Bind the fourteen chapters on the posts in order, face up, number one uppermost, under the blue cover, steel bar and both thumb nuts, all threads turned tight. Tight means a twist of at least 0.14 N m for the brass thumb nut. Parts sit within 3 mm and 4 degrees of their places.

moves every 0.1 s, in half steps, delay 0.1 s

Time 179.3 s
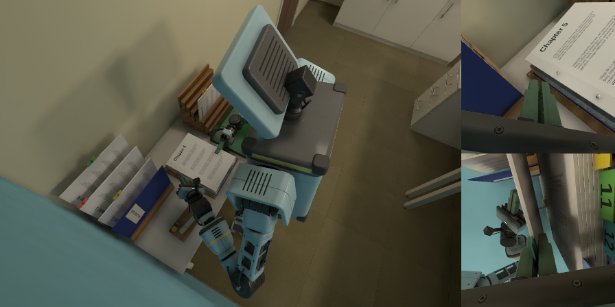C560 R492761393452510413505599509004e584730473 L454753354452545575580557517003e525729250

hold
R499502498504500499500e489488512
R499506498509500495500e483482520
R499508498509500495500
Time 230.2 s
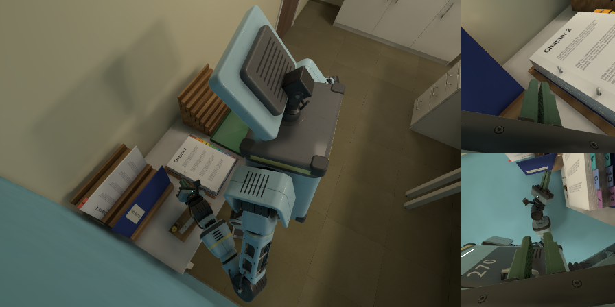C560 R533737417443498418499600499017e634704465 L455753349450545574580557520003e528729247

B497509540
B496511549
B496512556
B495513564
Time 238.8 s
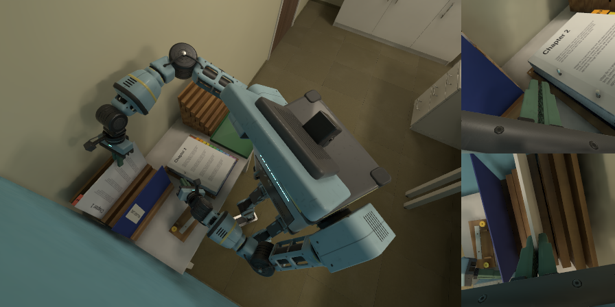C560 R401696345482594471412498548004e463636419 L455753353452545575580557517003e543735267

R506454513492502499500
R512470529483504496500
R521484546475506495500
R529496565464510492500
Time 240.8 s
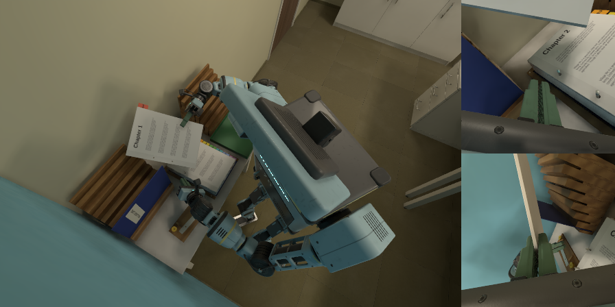C560 R457716401450515415468588535004e566709451 L455753353452545575580557517003e543735267

R590576486475528480500
R589576481475528480500
R588576480476528478500e603490399
R584576478479526479500e582482406
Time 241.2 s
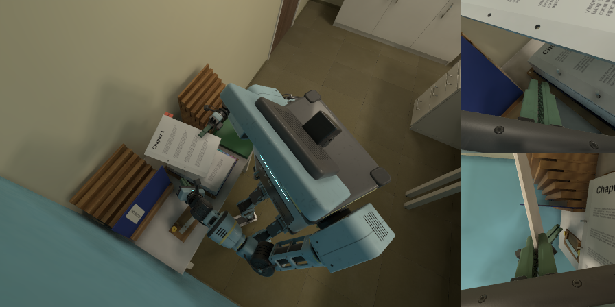C560 R475731398436509424487596523004e586711434 L455753353452545575580557517003e543735267

R575576480482522482500
R555572487487516488500
R530560492492508494500
R513548497
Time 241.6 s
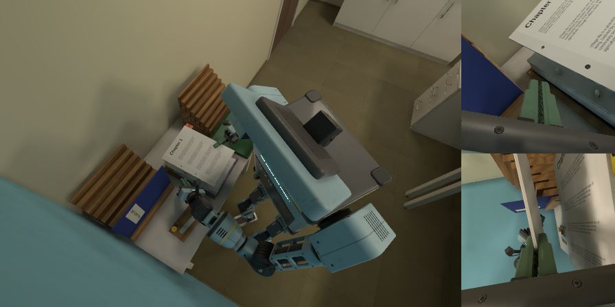C560 R491749394424509435504599510004e600710413 L455753353452545575580557518003e543734267

R504536499499500498500
R498520501
hold
R500498500
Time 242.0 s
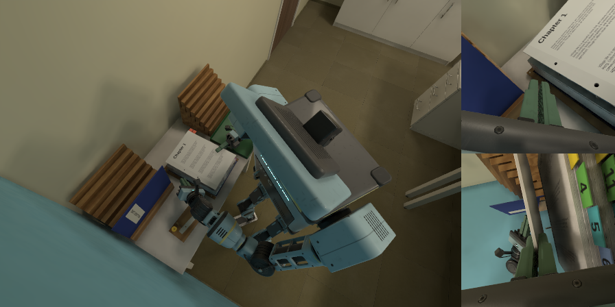C560 R492756393424510436505599509004e599712412 L455753353452545575580557517003e543734267

hold
hold
R503502497
R503504495
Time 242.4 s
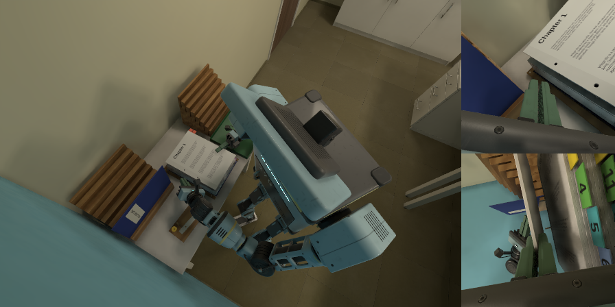C560 R492756393424510436505599509004e599712412 L455753353452545575580557517003e543734267

R502508496
R502512499
R500514500
R499514498
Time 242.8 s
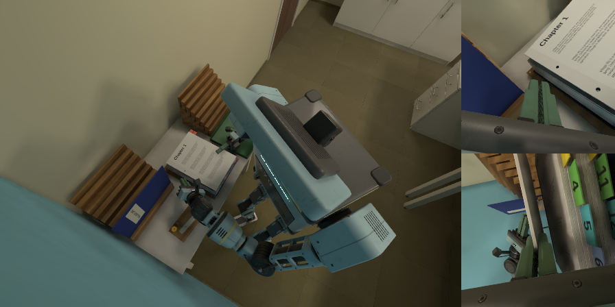C560 R493758393424508435504600508004e599714410 L455753353452545575580557517003e543734267

hold
hold
hold
hold
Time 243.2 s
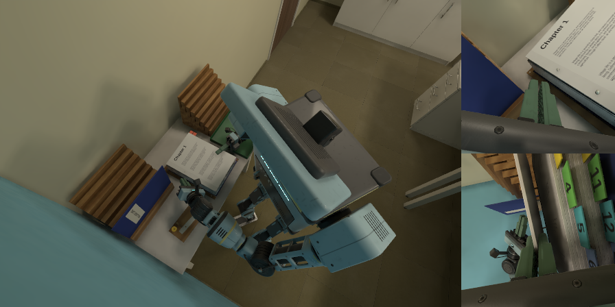C560 R493759392424510435505599509004e598714411 L455753353452545575580557517003e543734267

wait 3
R503500500
hold
hold
R501500502503500500500
R500502500504500499513
R500502500503500497500
hold
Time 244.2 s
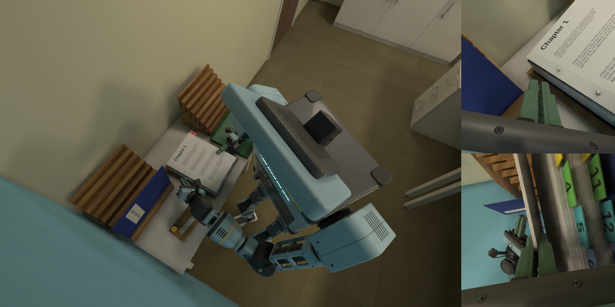C560 R493760392424512436506599511014e599713411 L455753353452545575580557517003e543734267

hold
hold
hold
R507502515504500499500
R518504530506500498500
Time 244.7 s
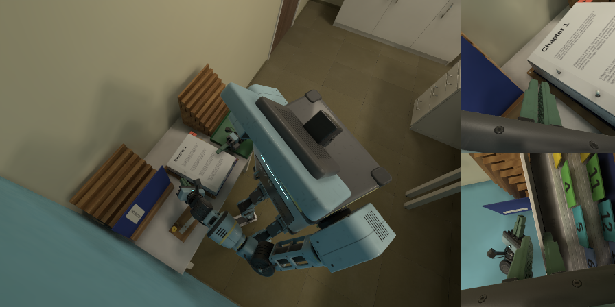C560 R493760393424513436507599512017e599713411 L455753353452545575580557518003e543734267

R524504540506500495500
R525502544506500495500
R522492541504500499500
R519480534e509476513
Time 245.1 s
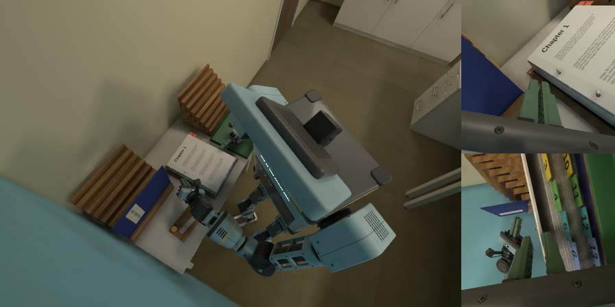C560 R498760402425518436509598516017e601708414 L455753353452545575580557517003e543734267

R510474523503496503500
R498472513505492506500
R477468504511486509500e486510517
R458464497515478511500e472524526
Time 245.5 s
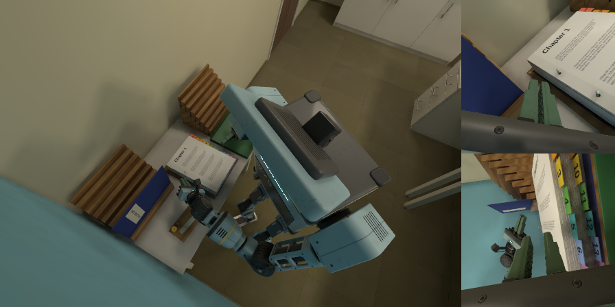C560 R498754406428518433504598521017e600706418 L455753353452545575580557517003e543735267

R439460487519472516500e452526554
R429460479523468517500
R427454473526466518500
R429454469529466515500
